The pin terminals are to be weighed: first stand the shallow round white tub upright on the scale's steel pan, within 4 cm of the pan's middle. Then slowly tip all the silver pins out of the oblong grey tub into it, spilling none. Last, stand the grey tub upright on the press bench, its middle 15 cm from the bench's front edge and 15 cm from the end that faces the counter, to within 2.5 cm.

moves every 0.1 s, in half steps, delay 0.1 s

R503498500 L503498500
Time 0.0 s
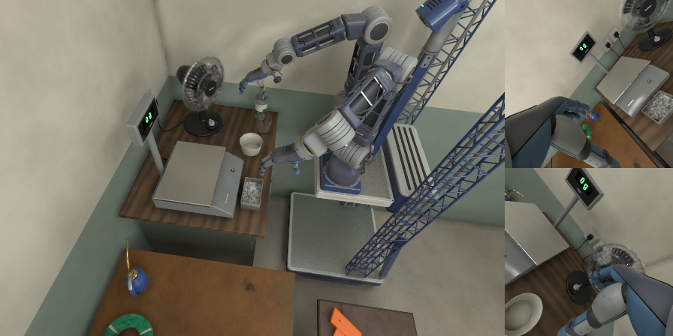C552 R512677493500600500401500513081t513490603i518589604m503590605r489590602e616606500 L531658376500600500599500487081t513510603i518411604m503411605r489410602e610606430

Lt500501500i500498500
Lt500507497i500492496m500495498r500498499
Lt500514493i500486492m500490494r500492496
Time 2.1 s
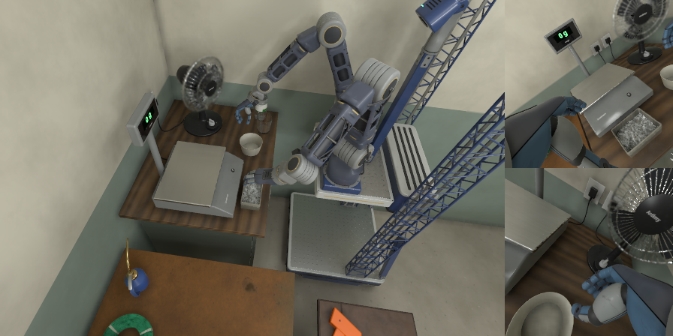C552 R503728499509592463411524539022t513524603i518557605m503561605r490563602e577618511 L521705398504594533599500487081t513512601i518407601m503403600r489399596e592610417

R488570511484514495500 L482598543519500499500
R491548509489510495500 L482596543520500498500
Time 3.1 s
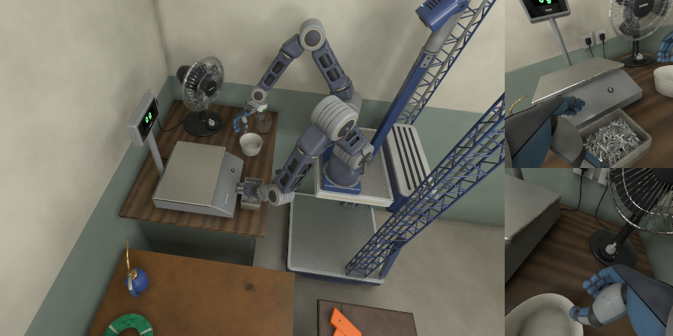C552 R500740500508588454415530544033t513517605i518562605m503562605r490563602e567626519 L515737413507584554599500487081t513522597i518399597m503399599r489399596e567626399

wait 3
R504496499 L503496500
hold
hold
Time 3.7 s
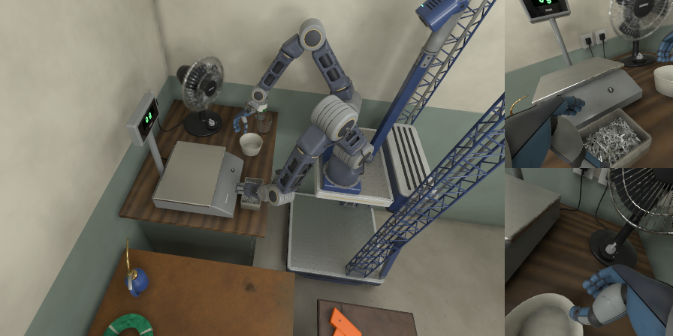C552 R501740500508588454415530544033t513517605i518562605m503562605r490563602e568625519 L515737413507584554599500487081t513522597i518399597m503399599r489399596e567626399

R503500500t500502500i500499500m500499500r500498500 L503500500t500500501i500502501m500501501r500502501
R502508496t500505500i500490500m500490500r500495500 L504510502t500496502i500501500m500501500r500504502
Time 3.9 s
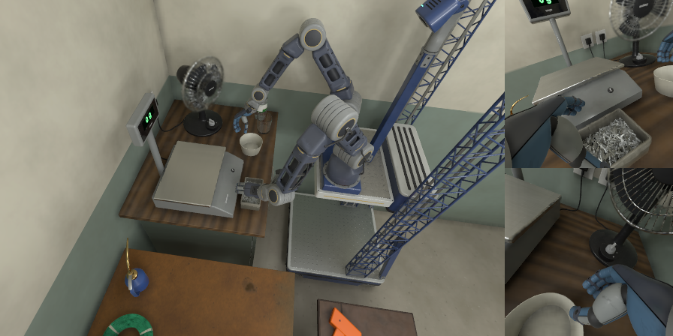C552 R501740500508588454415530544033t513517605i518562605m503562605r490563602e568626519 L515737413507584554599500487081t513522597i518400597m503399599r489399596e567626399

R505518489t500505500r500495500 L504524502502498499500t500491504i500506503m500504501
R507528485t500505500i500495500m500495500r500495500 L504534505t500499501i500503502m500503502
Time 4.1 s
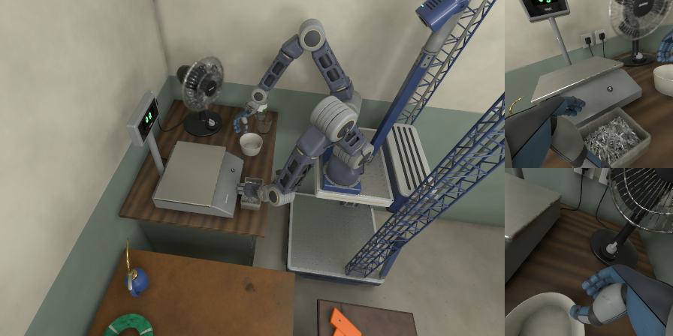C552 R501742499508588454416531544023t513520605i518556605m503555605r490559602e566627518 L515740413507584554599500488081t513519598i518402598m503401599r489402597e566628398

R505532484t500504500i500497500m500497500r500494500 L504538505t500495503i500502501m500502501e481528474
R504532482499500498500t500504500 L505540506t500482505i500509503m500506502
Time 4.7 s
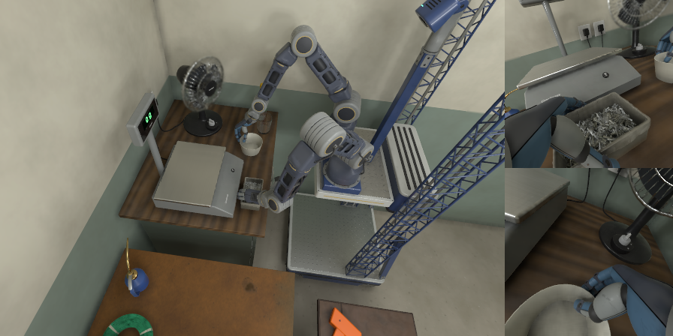C552 R502752494509588453416531544003t514533602i518547604m503550604r490553602e559632517 L516752415507584554599500488081t513509602i518407601m503406601r490402597e560637391

Rt499492503i500506502m500503502
Lr499501501
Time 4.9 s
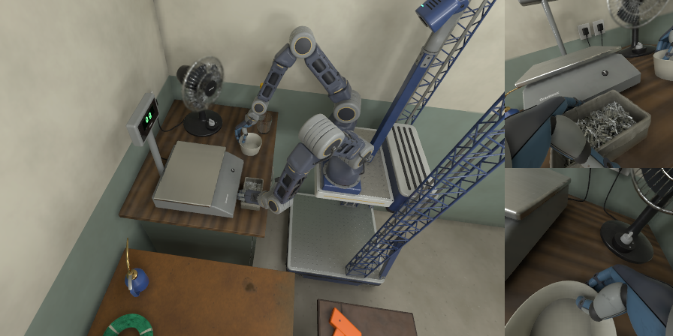C552 R502752494509588453416531544003t514533602i518548604m503550604r490553602e559632517 L516752415506584554599500488081t513517600i518404600m503404601r490401597e559637391

Rt499490503i500507502m500503501 Lm500498500
Rt499496501i500502501m500501500 Lt501504499i500507504m500501503r498501502
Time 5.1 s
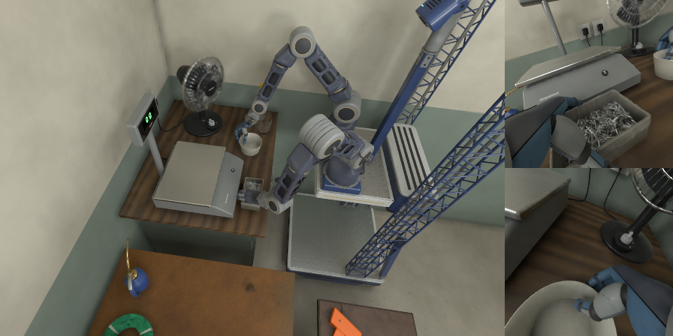C552 R502752494509588453416531544014t513526605i518553606m503553606r490553602e559632517 L516752415506584554599501488081t513518599i518403600m504404601r490401597e559637391

Rt500499500i500500499 Lt501498502i500517505
Rt500501499i500499499 Lt500490505i501512505r498500502
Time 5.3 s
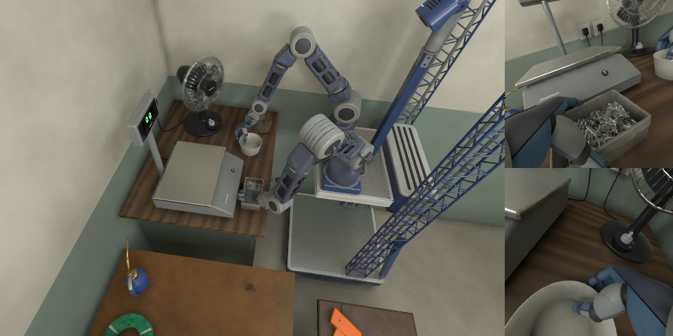C552 R502752494509588453416532544016t512525605i518553606m503553605r490553602e559632517 L516752415506584554599501488081t513520599i518408603m504404604r489401598e559637391

Lt498484505i500499500m500513502
Rt500501500 Lt495476505i499502501m500518502r501510504
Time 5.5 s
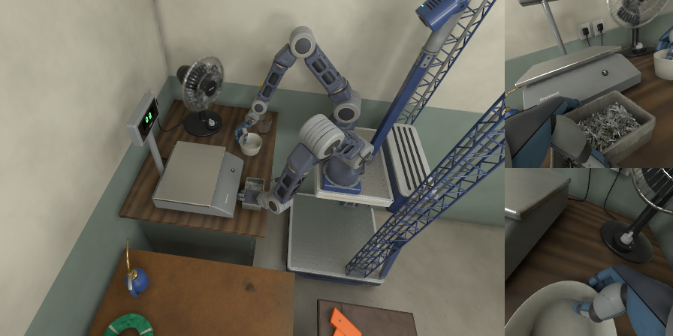C552 R502752494509588453416531544015t513526604i518553605m503553605r490553602e559632517 L516752415506584554599500488081t514517601i519410604m504407605r489400598e559637391

Lt491476504i499511503m499518502r501514505
Lt488481502i499517504m500517500r500514504
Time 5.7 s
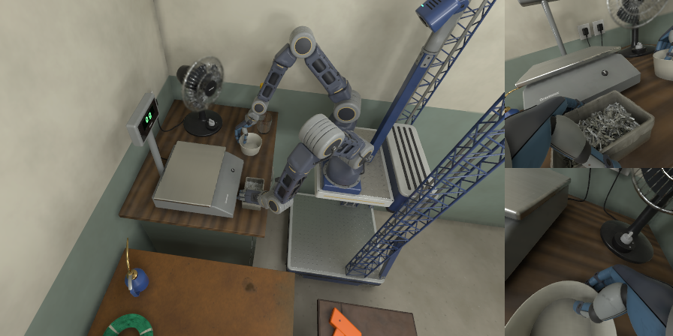C552 R502752494509588453416531544014t513526605i518553605m503553605r490553602e559632517 L516752415506584554599500488081t512510602i518410604m503416606r490405600e559637391

Lt486482501i500514503m499517499r498507502
Lt487481501i500511502m500517499r498502501
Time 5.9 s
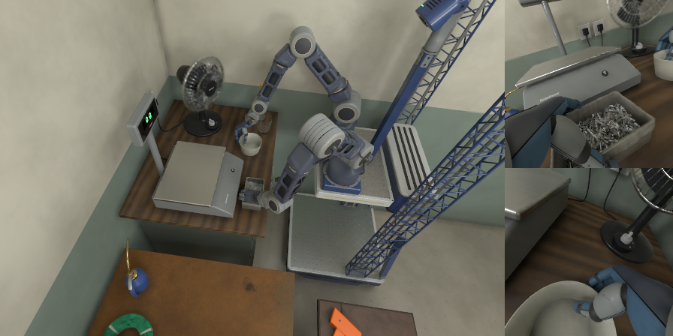C552 R502752494509588453416531544014t513526605i518553605m503553605r490553602e559632517 L516752415506584554599501488081t508511601i518414605m503418606r489410601e559637391

Lt491478503i500507502m500517499r498499500
Lt493478503
Lt495478503r498502501
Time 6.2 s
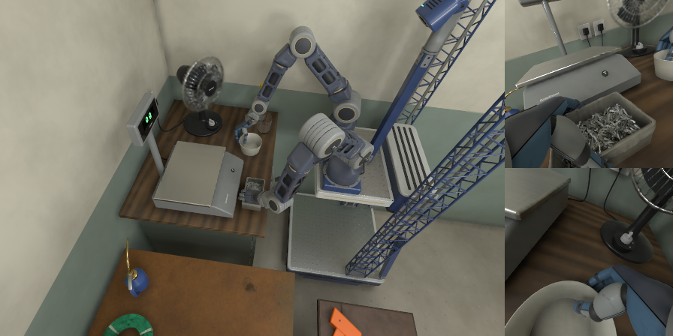C552 R502752494509588453416531544014t513526605i518553605m503553605r490553602e559632517 L516752415506584554599500488081t506511602i518412604m502417606r488407600e560637391

L502504499502500499500
Rt500506500i500496500m500495500r500495500
hold
Rt500506500i500496500m500494500r500494500
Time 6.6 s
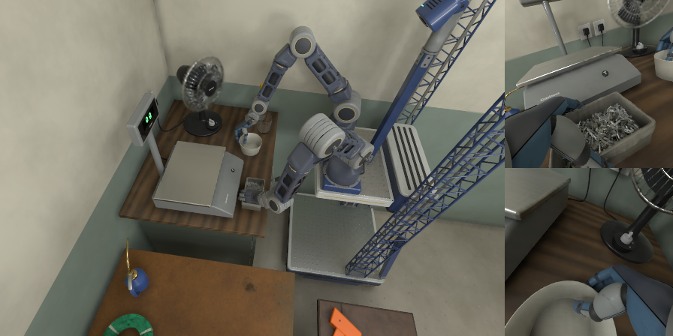C552 R502752494509588453416531544010t513528605i518551605m503551606r490551602e559633517 L516752415506584554599500488081t506511602i518412604m503417606r488406600e560637391

Rt500506500i500495500m500494500r500494500
Rt500506500m500494500r500494500
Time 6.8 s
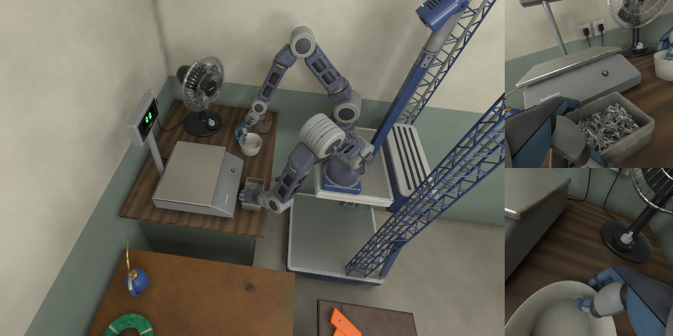C552 R502752494509588453416531544004t513532605i518549605m503548606r490548602e559633517 L516752415506584554599501488081t506511602i518411604m502416606r488406600e560637391

Rt500502499i500495500m500499499
Rt500502499i500496500m500498499r500496500
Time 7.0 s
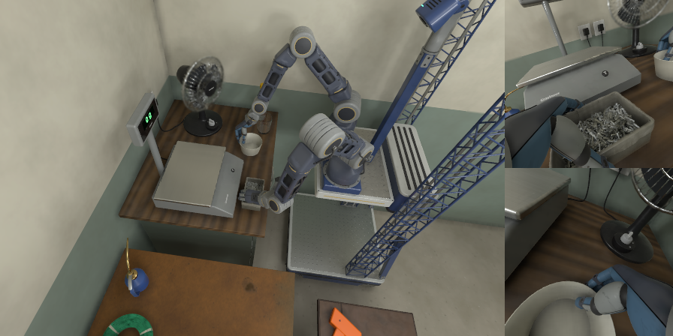C552 R502752494509588453416531544000t513533606i518546606m503545606r489544603e559632517 L516752415506584554599501488081t506511602i518411604m502416606r488405600e560637391

Rt500508497i500498499m500497498r500496500
Rt501513496i499496498m500496499 Lt499479503
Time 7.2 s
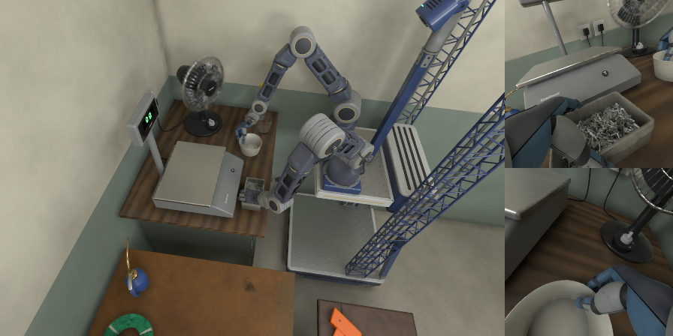C552 R502752494509588453416531544001t513532605i518546606m503546606r490543603e559632517 L516752415506584554599501488081t506511602i518411604m502416606r488405600e560637391

Rt501515495i499496497m500496498 Lt498479503
Ri499494497 Lt496479503
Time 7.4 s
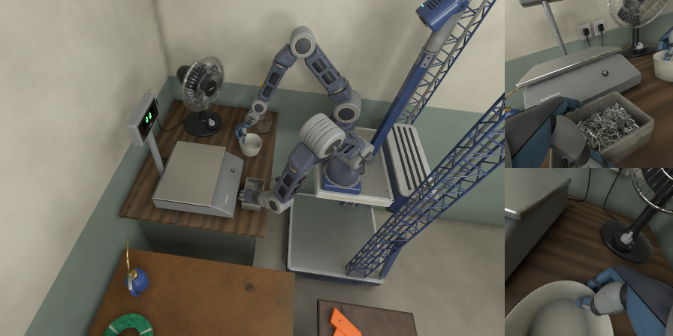C552 R502752494509588453416531544000t513534605i518546606m503545606r489541603e559633517 L516752415506584554599501488081t507511602i518411604m502416606r488405600e560637391

Rm501496498r500498499 Lt493478502
R503496500 Lt491478502
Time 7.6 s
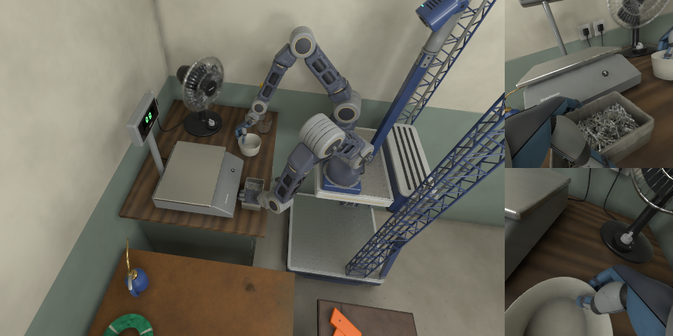C552 R502752494509588453416531544000t513535605i517547605m503545606r489540603e559633517 L516752415506584554599501488081t508511602i518411604m502416606r488405600e560637391

R503484500 Lt489478501
R502468499
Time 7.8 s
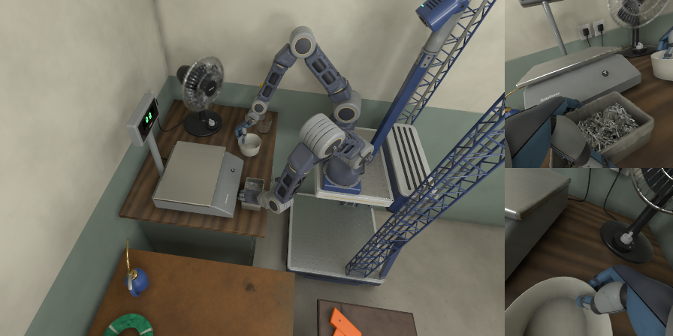C552 R502752494509588453416531544000t513535605i517547605m504545605r489540603e560632516 L516752415506584554599501488081t507511602i518411604m502416606r488405600e560637391

R502460499
R503458500
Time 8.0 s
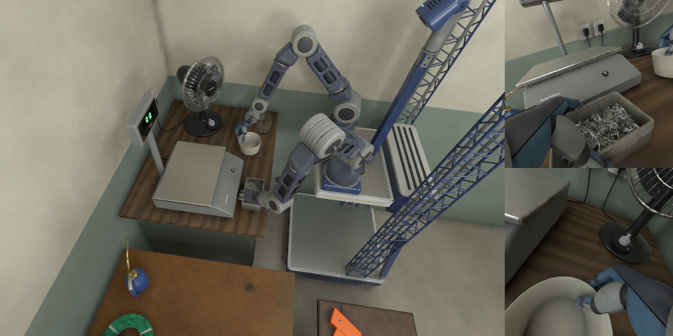C552 R502748494508588453416531544000t513535605i517547605m504545605r489540602e562629515 L516752415506584554599501488081t505510602i518411604m502416606r488405600e560637391

R503472500
L503504500
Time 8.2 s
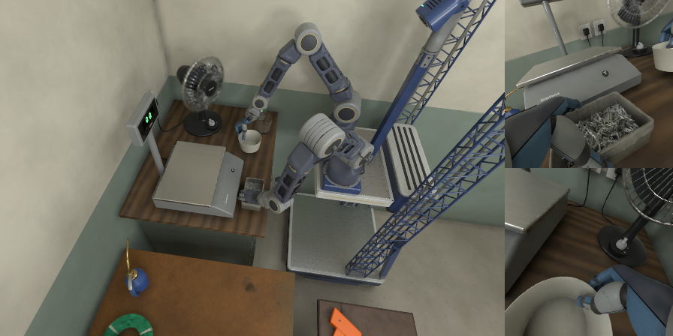C552 R502744494508588453416531544000t513535605i517547605m504545605r489540602e565627515 L516752415506584554599501489081t505510602i518411604m502416606r488405600e560637391

hold
hold
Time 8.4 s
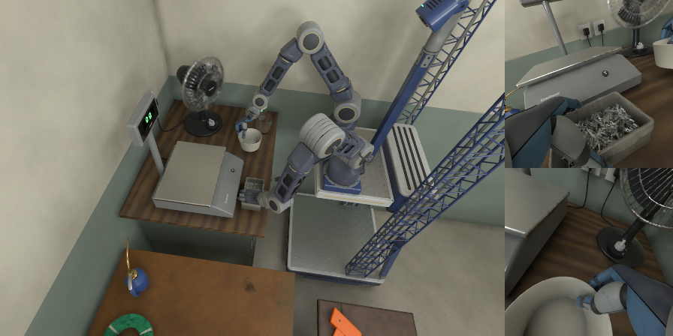C552 R502744494509588453416531544000t513535605i517547605m504545605r489540602e565627515 L516752415506584554599501489081t505510602i518411604m502416606r488405600e560636391

R500478500
R500454500
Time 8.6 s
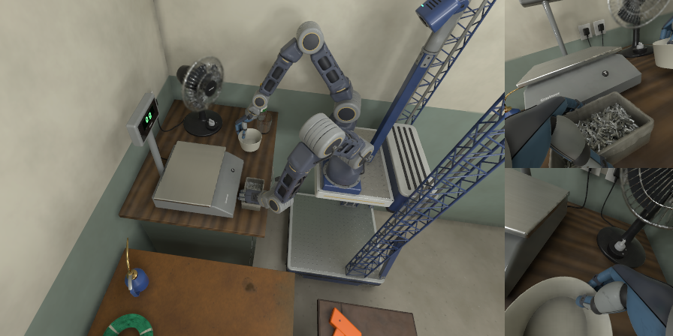C552 R502743494509588453416532544000t513535605i517547605m504545605r489540602e566626514 L516752415506584554599501489081t505510602i518411604m502416606r488405600e560636391

R499430498
R493416490500502500500
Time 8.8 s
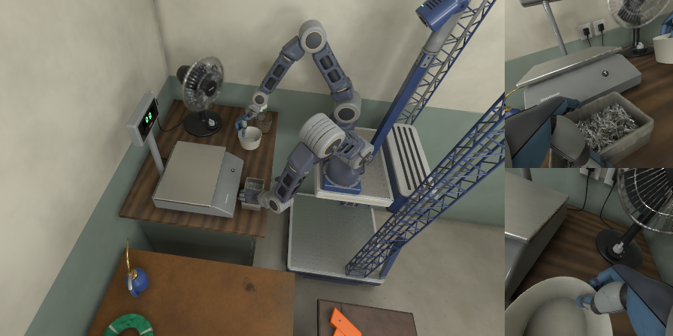C552 R502737494509588453416531544000t513535605i517547605m504545605r489540602e571622513 L516752415506584554599501489081t505510602i518411604m502416606r488405600e560636391

R477414475500510500500
R461426459501516502500
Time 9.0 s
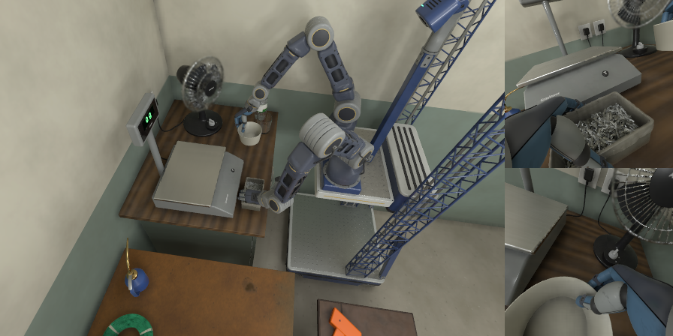C552 R500728492508588453417531545000t513535605i517547605m504545605r489540602e575618507 L516752415506584554599501489081t505510602i518410604m502416606r488405600e560637391

R445450444501522502500
R435474434501526502500t500512496r501499499
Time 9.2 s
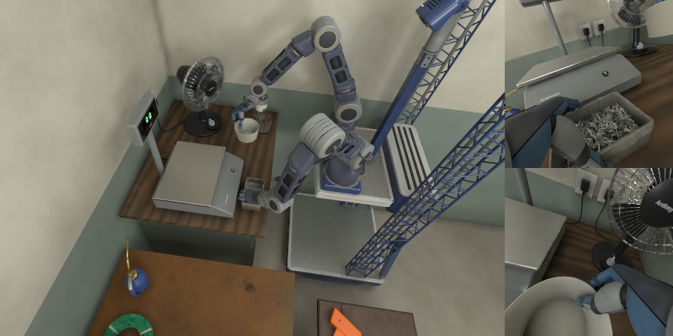C552 R495720487504588453420531551000t513535605i517547605m504545605r489540602e576618498 L516752415506584554599501489081t505510602i518410604m502416606r488405600e560636391

R431488429504526502500
R430494427502526503500
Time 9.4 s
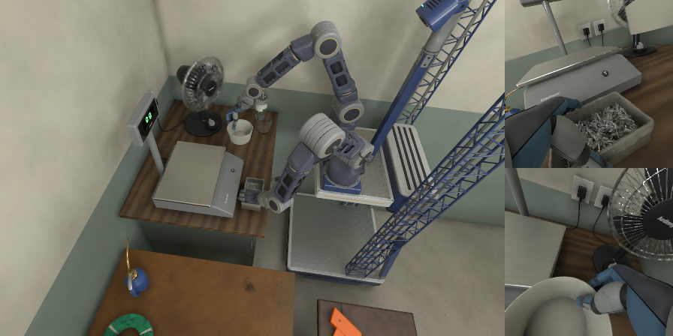C552 R487719480499589453425530559000t513535605i517547605m504545605r489540602e572621488 L516752415506584554599500489081t505510602i518410604m502416606r488405600e560636391

R430496427501528502500
R430498430501528502500
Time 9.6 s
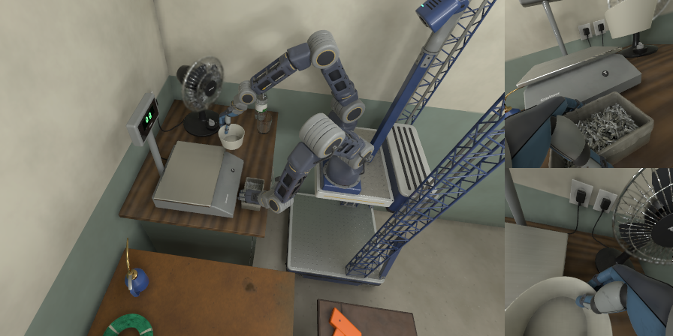C552 R479718472494589455431529567000t513535605i517547605m504545605r490540602e569626478 L516752415506584554599501489081t505510602i518410604m502416606r488405600e560636391

R430498427502528503500
R430498427502528503500
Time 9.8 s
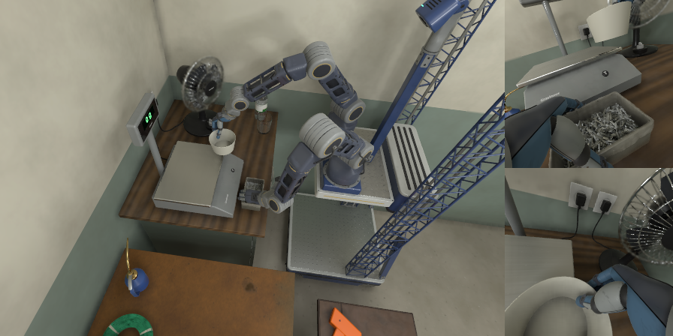C552 R471718464489589456439528574000t513535605i517547605m504545605r490540602e565633469 L516752415506584554599501489081t505510602i518410604m502416606r488405600e560636391

R428496428502528503500
R428498431502528503500
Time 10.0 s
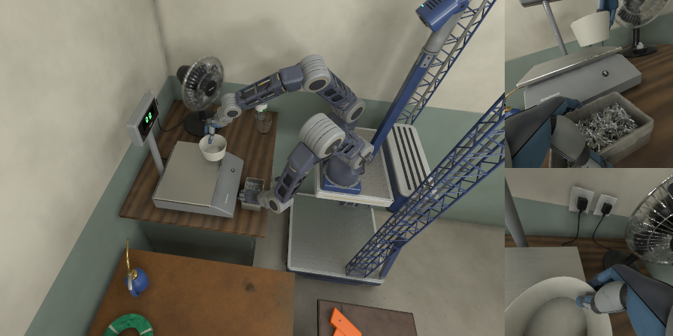C552 R463718456483590459447527580000t513535605i517547605m504545605r490540602e560642461 L516752415506584554599501489081t505510602i518410604m502416606r488405600e560636391

R435504434500526503500
R445512441500522503500 L503502500
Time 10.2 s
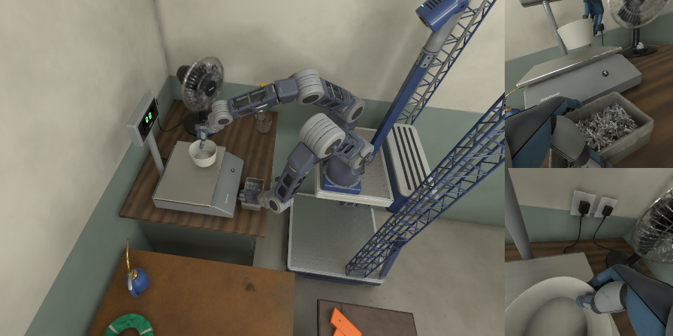C552 R455719449479590462455526586000t513535605i517547605m504545605r490540602e555653457 L516752415506584554599501489081t505510602i518410604m502416606r488405600e560636391

R467524465500512503500 L501492502
R488532487500504503500 L500478500
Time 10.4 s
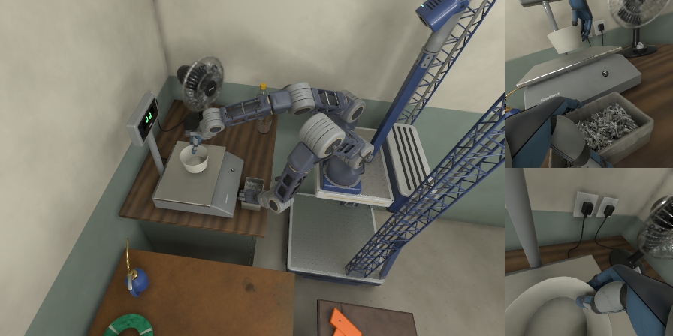C552 R449721443475590464462526589000t513535605i517547605m504545605r490540602e551661456 L516752415506584554599500489081t504510602i517411604m502416606r488405600e560636392

R497526500 L501466502
R501518502 L503460500
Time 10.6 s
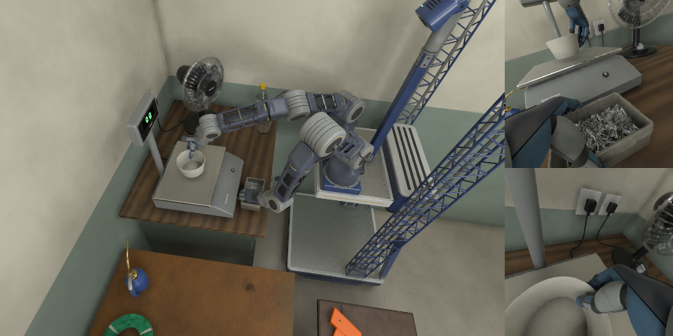C552 R448724442475590464462525589000t513535605i517547605m504545605r490540602e551663455 L516750415506584554599500488081t500508602i517411604m502415606r487405600e561635392

R503508500 L503472500
R503502500500500500500
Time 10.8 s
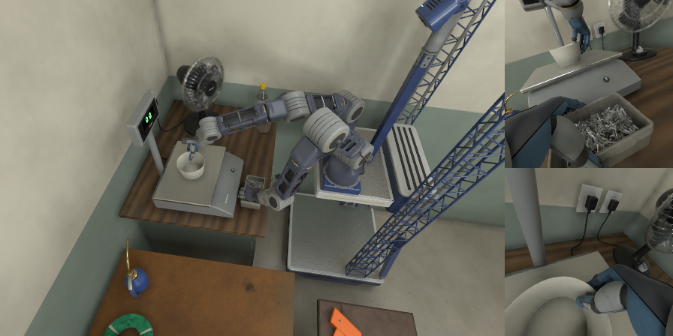C552 R448726442474589464462525589000t513535605i517546605m504545605r490540602e550663455 L516745415506584554599500488081t500508602i517410604m502415606r487405600e563631395

hold
hold
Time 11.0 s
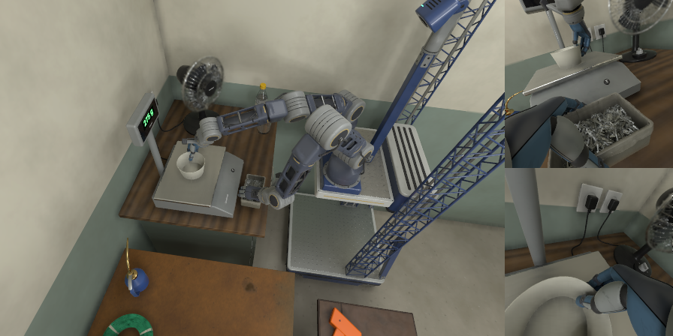C552 R448726442474590464462525589000t513535605i517546605m504545605r490540602e550664455 L516745415507584554599500488081t500508602i517410604m502415606r487405600e563631395

Rt499512495i500493497m500497499
Rt499509497i500494498m500498499
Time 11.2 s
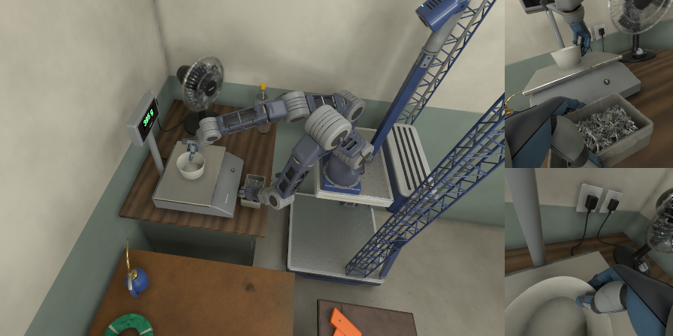C552 R448726442474590464462525589000t513535605i517546605m504545605r490540602e550664455 L516745415507584554599500488081t500508602i517410604m502415606r487405600e563631395

Rt500503499i500498500m500499500r500499500
Rt500499500i500501500m500501500r500501500
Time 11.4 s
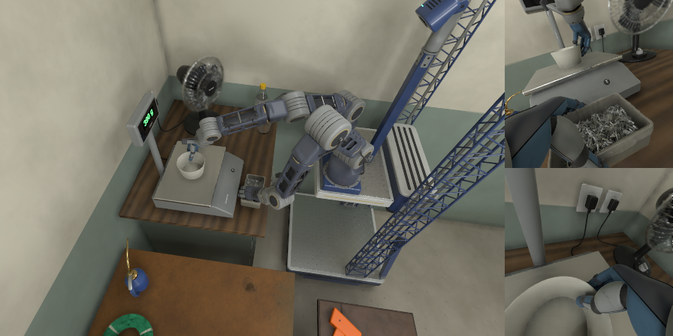C552 R448726442474590464462525589000t513534605i518546605m504545605r490540602e550664455 L516745415507584554599500488081t500508602i517410604m502415606r487405600e563631395

Rt500497500i500503500m500503500r500504500
Rt500495500i500506500m500506500r500505500
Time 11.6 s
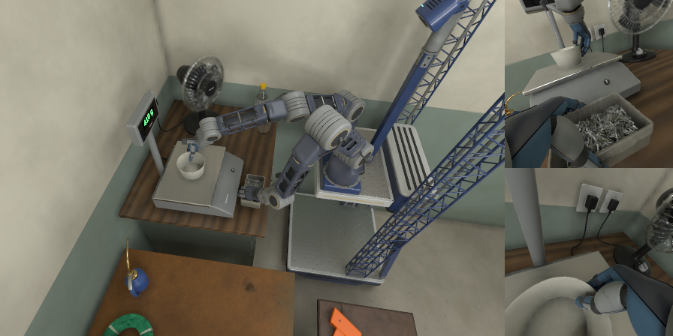C552 R448726442474590464462525589001t513533605i518547605m504545606r490540602e550664455 L516745415507584554599500488081t500508602i517410604m502415606r487405600e563631395

Rt500485499i500516500m500514500r500517500
Rt500487499i500511500m500512500
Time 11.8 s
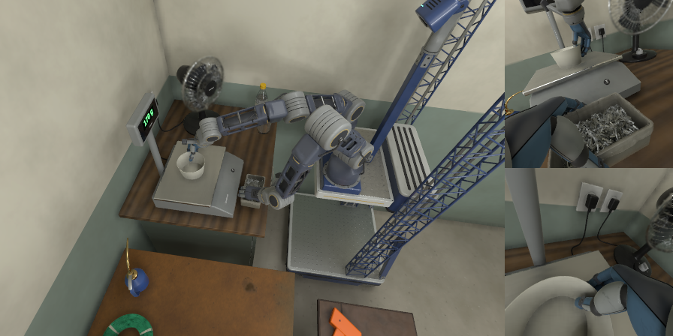C552 R448727442474590464462525589007t513530605i518551605m504549605r490543602e550664455 L516745415507584554599500488081t500508602i517410604m502415606r487405600e563631395

Rt500491500i500506500m500508500r500511500
Rr500506500
